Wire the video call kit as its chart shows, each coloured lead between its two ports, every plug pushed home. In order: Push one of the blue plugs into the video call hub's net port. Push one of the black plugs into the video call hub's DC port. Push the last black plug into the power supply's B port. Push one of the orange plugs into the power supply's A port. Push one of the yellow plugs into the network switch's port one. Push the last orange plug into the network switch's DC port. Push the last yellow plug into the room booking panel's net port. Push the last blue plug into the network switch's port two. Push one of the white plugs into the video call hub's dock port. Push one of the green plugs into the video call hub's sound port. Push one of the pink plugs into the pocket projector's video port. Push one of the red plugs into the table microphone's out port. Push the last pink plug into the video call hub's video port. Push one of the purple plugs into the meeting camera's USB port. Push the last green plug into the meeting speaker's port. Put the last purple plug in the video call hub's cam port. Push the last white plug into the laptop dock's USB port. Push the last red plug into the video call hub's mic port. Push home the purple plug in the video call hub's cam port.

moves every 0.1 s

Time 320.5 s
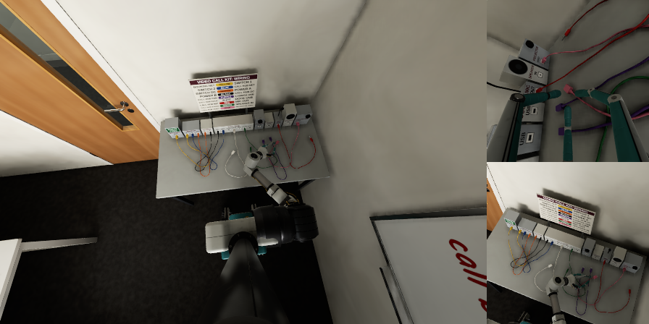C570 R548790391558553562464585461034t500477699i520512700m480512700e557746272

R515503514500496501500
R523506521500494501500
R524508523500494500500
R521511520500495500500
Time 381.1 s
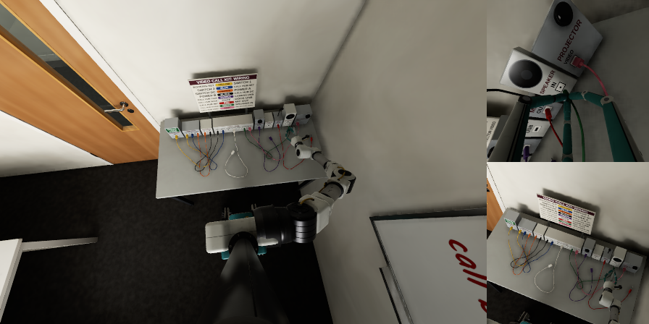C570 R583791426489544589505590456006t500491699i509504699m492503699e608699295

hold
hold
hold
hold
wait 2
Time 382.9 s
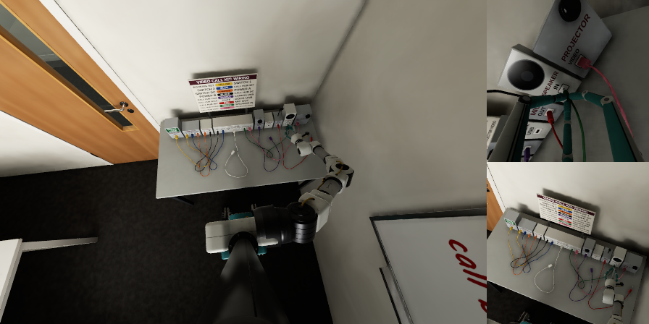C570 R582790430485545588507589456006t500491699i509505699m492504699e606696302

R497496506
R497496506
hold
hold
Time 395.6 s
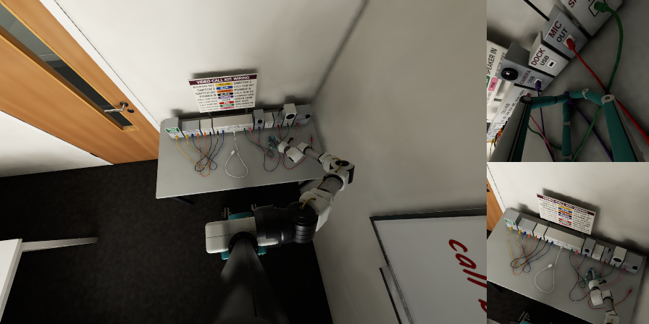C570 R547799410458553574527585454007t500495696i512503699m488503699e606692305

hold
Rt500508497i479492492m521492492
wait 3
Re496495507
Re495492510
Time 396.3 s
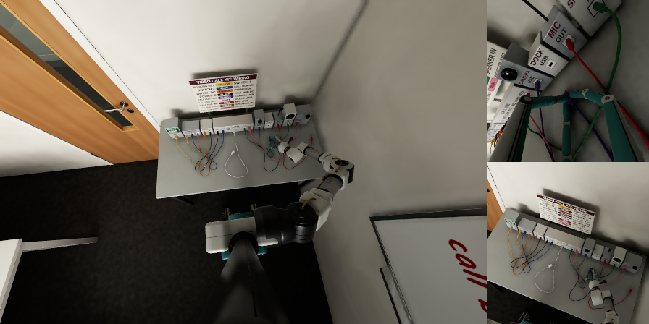C570 R547799410458553573527585454007t500495696i512503699m488503699e606692305

Re494490513
Re494490513
R499493499
R499487498
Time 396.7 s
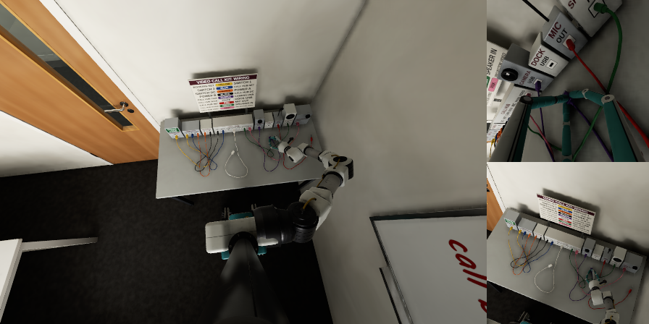C570 R547798410458553574527585454007t500495696i512503699m488503699e604689308

R499481498
R498477498
R493472498
R485468498
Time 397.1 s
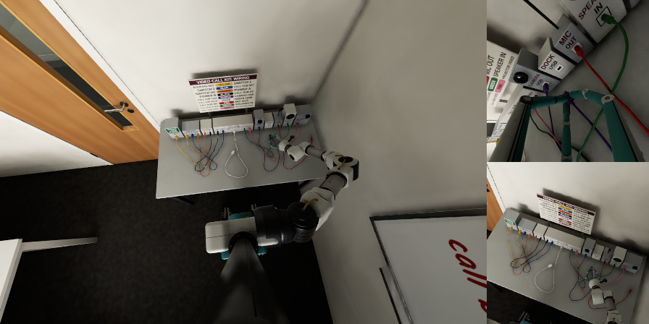C570 R546791410458553574527585454007t500495696i512503699m488503699e608685306

R477471497500501500500
R471478496e505514485
R467485495500502500500e500519488
R465487496501503501500e496513497
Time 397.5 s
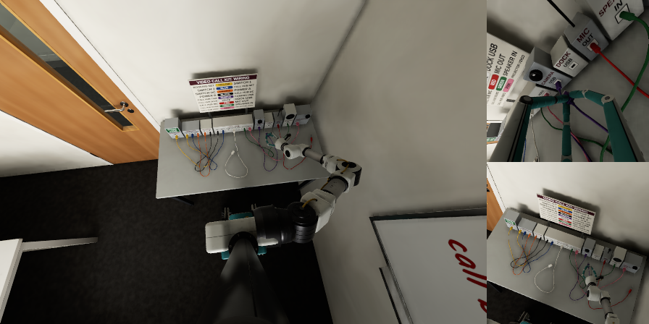C570 R537784410459553574526585453007t500495696i512503699m488503699e610688302

R459490495501505501500e489505512
R453493495501507500500e483502521
R448496495501509499500e475504527
R442500494500512499500e466511530
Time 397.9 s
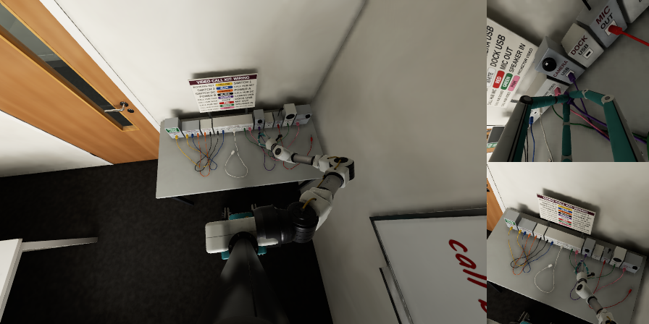C570 R522782409464552577522585452007t500495696i512503699m488503699e605689307

R437501494500514499500e458515532
R433502493500515499500e450520533
R431501493500515499500
R430501492500515499500
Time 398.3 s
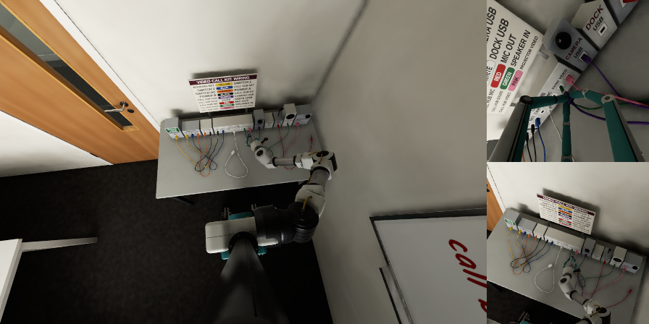C570 R501783407477553582514585449007t500496696i512503699m488503699e590695318

R430500493500514499500
R431500494500512499500
R432501496500510500500e433522515
R433504501
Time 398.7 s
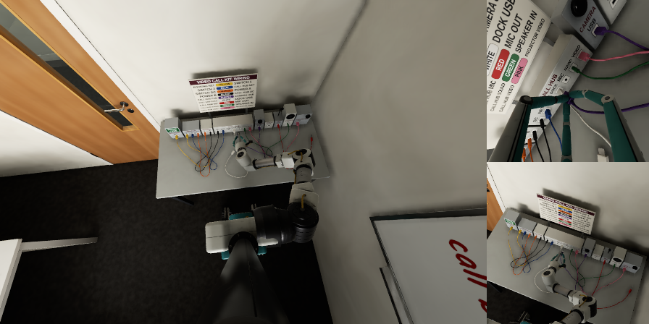C570 R479783406488553584508585448007t500496696i512503699m488503699e569704325

R439508508500504500500
R453511516
R468513520
R483513520
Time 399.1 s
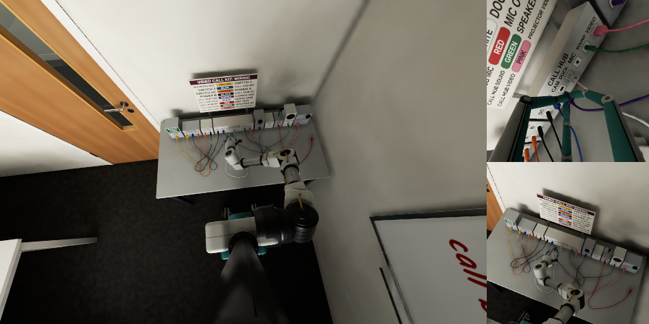C570 R465788412491553584506585447007t500496696i512503699m488503699e551709327

R492510516
R497505509
hold
hold
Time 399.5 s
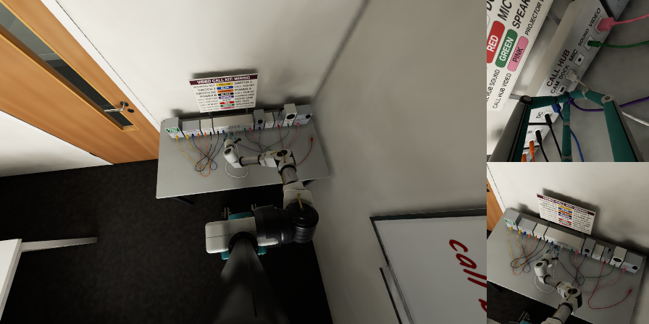C570 R464790415490553584506585447007t500496696i512503699m488503699e546710327

R499499499
hold
Rm520492492
hold
R499499499
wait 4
R499499500
hold
hold
R500499499
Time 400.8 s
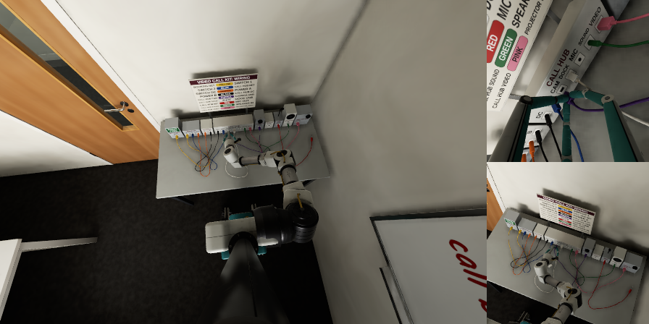C570 R464790415490553584506585447007t500496696i512503699m488503699e546710327

hold
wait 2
R498498501499501499500
R498498504497502498500
R497498505
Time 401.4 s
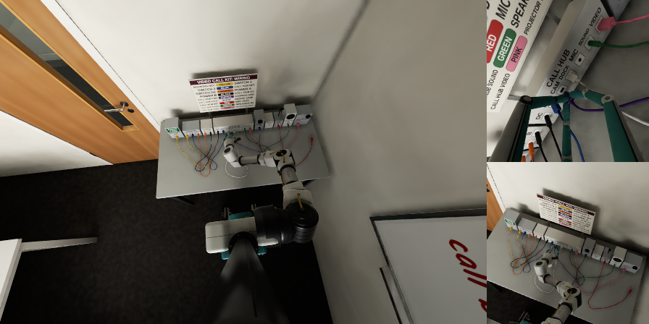C570 R464790416492555583507584446007t500496696i512503699m488503699e545709327

R498499505
R499499505499501499500
R499498506
R498498507
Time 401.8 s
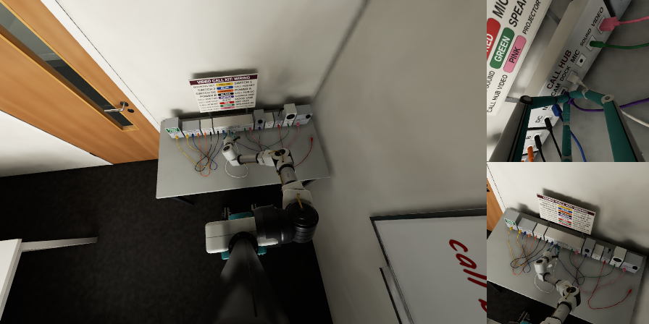C570 R464790418493556583507583445007t500496696i512503699m488503699e543709328

R498498507
hold
R499498503i478493492m520490492
hold
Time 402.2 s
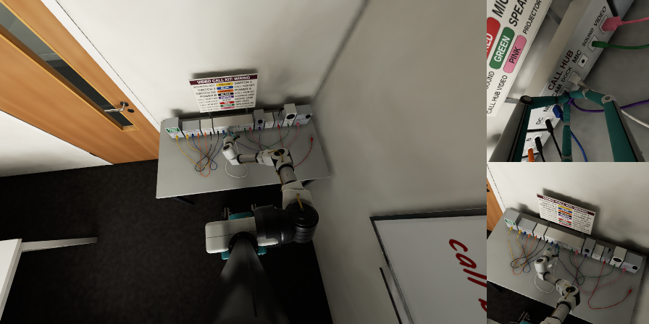C570 R463790420493556583507583444007t500496696i512504699m488504699e542709328

R499499502501500500500
hold
hold
hold
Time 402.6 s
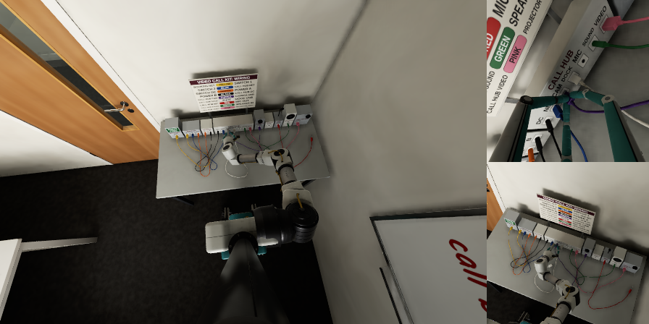C570 R463790420493556583507583445007t500496696i512504699m488503699e542709328

R500499504
R501499505
hold
Rt500506498i479490491m520491492
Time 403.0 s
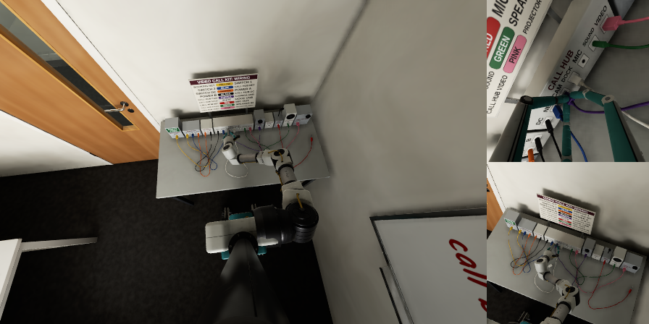C570 R463790420493556583507583445006t500497696i512505699m488503699e542709328

hold
hold
R501498505
hold
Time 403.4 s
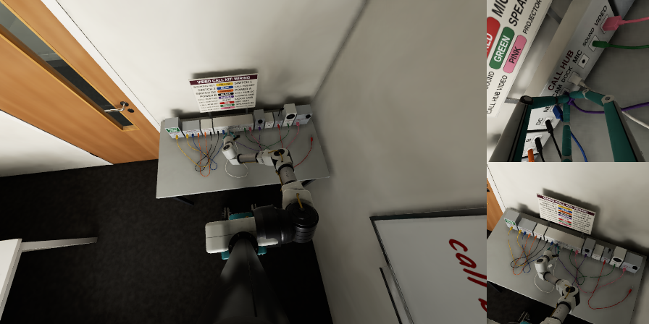C570 R463790421493556583507583445007t500496696i512504699m488504699e542709328

R501498506
hold
hold
hold
R500498506
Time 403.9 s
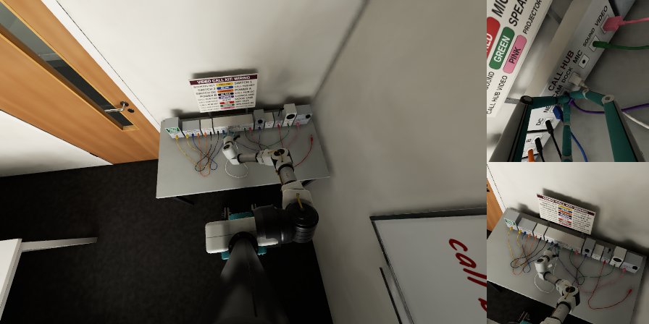C570 R463790421493556583507583445006t500497696i512504699m488504699e542709328

R500498507
R500498508
hold
hold
Ri478488491m521490492
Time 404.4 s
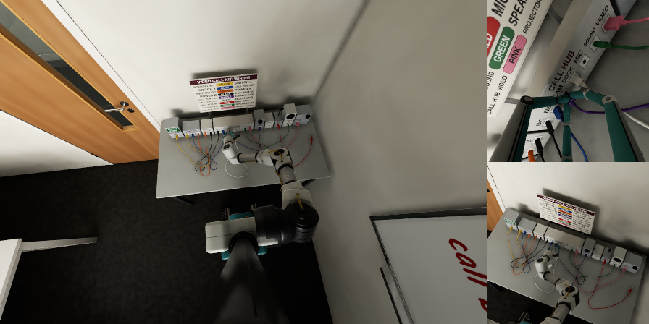C569 R463790421493556583507583445006t500498696i512505699m488505699e542709329

R501498506
hold
hold
R501498507
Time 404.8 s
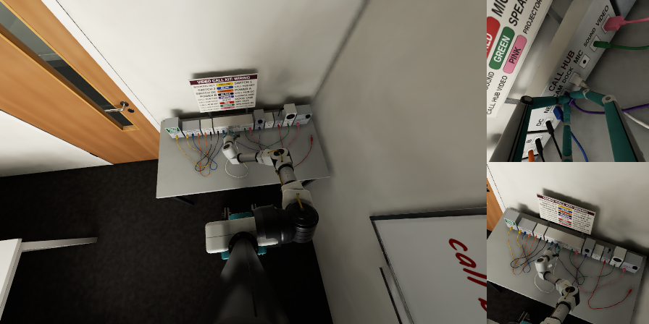C570 R463790421493556583507583445006t500498696i512505699m488505699e542709329

R501498508
hold
hold
Rt500504499i478489491
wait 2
R502498504t500502500i488495496m511494496
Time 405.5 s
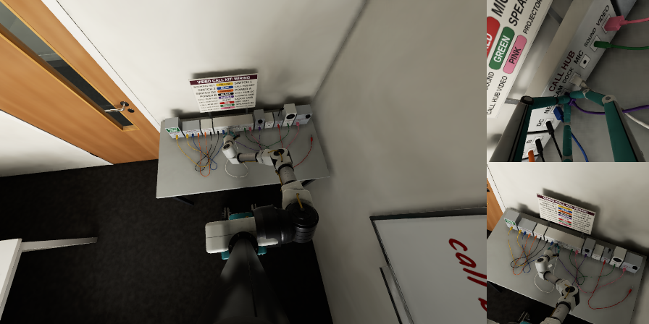C569 R463790422493556583507583444006t500498695i512504699m488505699e542709329

R502498501t500500499i500500501m500500501
R502499499t500499500i501500500m499500500
R502499497t500498500i501500500m499501500
R501497493t500497500i502501499m499501499
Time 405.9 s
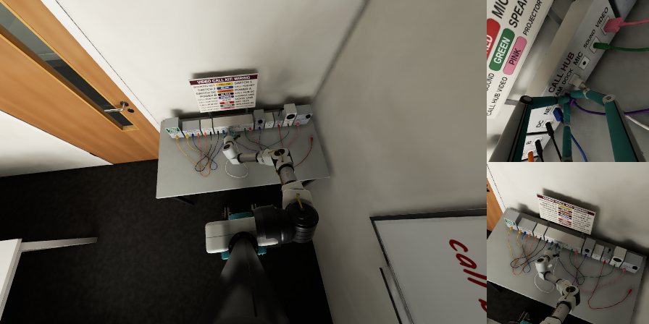C570 R464790421493555583507583445010t500497695i514505700m485506700e543709328

R501494490t500496500m499502499
R501488487t500489502i505504500m495504500e510493504
R501483483t500488503i504505500m496504500
R500485472t500489503i502504500m498502500
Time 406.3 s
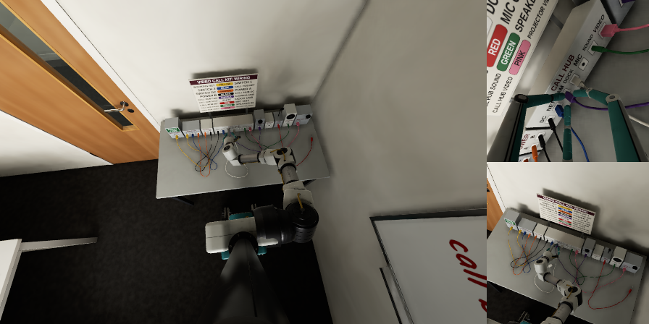C570 R465787417493555583507583445023t500487697i518508699m482509699e546707329

R498492460500502500500t500494502m500501500
R496497451500508500500t500496501
R494498449501514500500t500498501
R493498453501519500500
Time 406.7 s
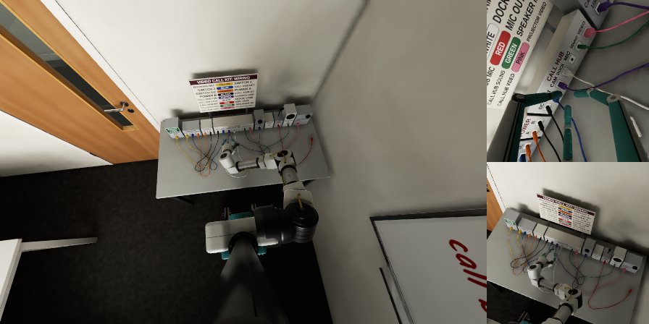C570 R464785401501555583501583445029t500480699i518510699m482510699e546710326

R493499459501521500500
R494499464501522500500
R494500466502522500500
R494500466502523500500
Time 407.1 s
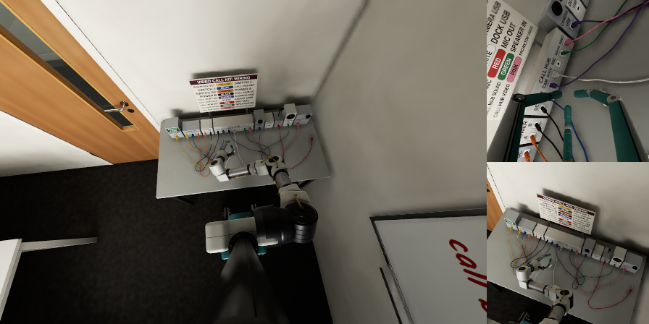C570 R464785391518555582489584447029t500480700i518510699m482510699e536718321

R494501465502522500500
R494502461501522500500e459514478
R495505457501520499500e463513477
R495507458501515499500
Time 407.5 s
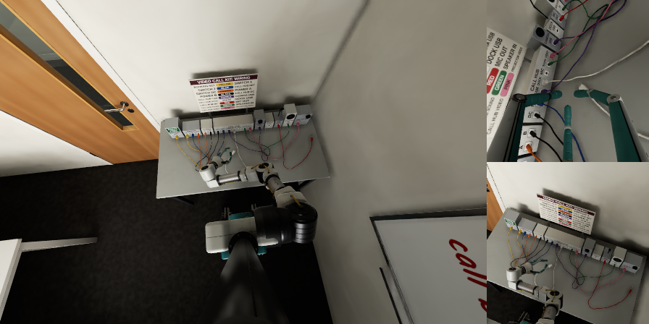C570 R463787376540553575475585453029t500480700i518510699m482510699e523723314

R497510463
R498510472500504500500
R500510479
R499506488
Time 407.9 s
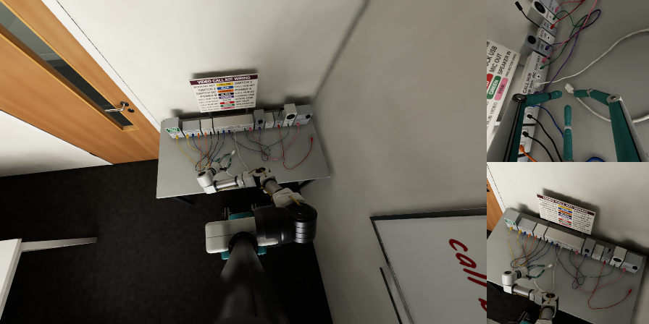C570 R464790367544553573473585454029t500480700i518510699m482510699e519727308

hold
hold
hold
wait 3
R504500508500501500500
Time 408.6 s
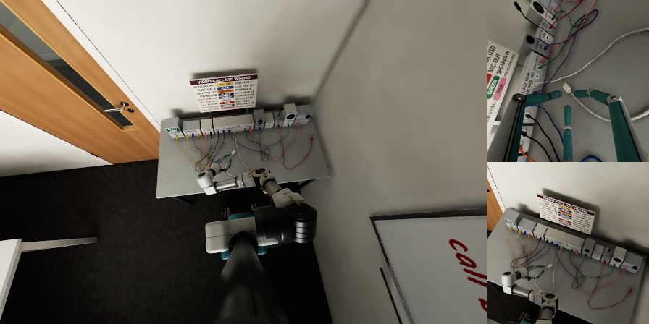C570 R463791366544553572473585454029t500480700i518510699m482510699e519728308

R510502518500502500500
R516505528500503500500
R518508531500503500500
R516512527
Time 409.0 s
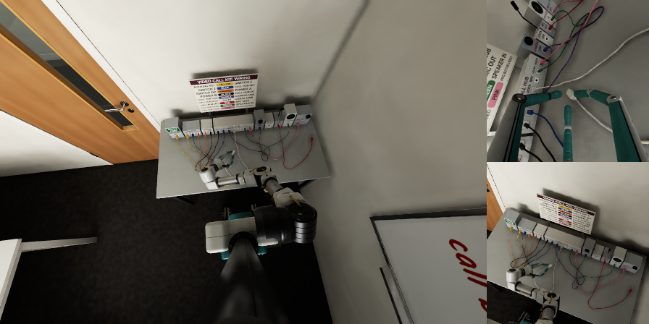C570 R469793375546553571471585455029t500480700i518510699m482510699e520726309

R512514520
R507514512
R503511506
R501507502
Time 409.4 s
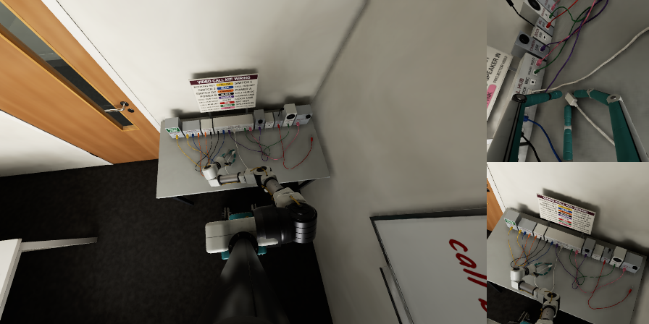C570 R471798380547553571471585455029t500480700i518510699m482510699e520726310

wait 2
Ri499501501
Rm500501501
hold
R500501499t500506500i496499500m504499500
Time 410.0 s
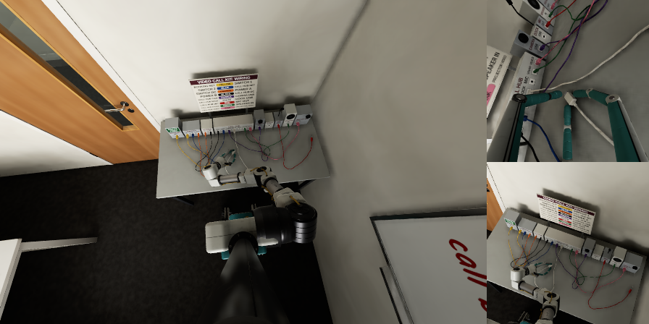C570 R471798380546553571471585455027t500480700i518509700m482509700e520726310

R500502500t500510500i495498500m509496500
Rt500505500i495498500m505498500
R499501499t500505500i495499500m504499500
Rt500502499i495499499m504499499
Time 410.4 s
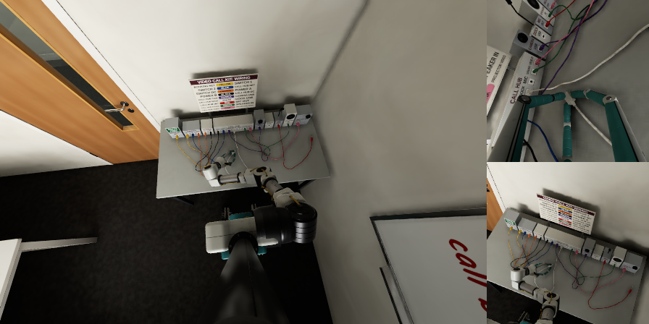C570 R471799380546553571471585455015t500488700i514506700m487506700e520726309

R499500499t500509497i488495496m511495496
Rt500513495i480491492m520491492
Rt500513494i478490490m522490490
Rt500507497i482493493m518493493
